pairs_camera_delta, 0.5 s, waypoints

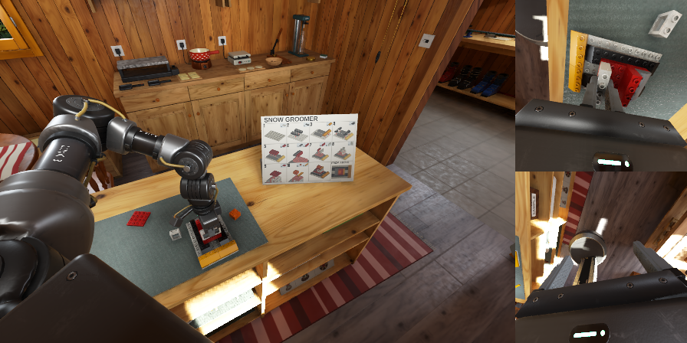R 462 140 307, 0 74 67, 88 31 -35, 110. L -155 193 691, 0 74 67, -49 -58 65, 14. Base. Head 28 42. Camera 690, 0 -74 -67

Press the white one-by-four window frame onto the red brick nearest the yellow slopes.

R: position x=+0 y=+0 z=+0 | L: position x=+0 y=+10 z=+9 grip=-7 | base forward=+0 left=+0 turn_left=+0.0 | head pan=-0.1 tilt=+0.0
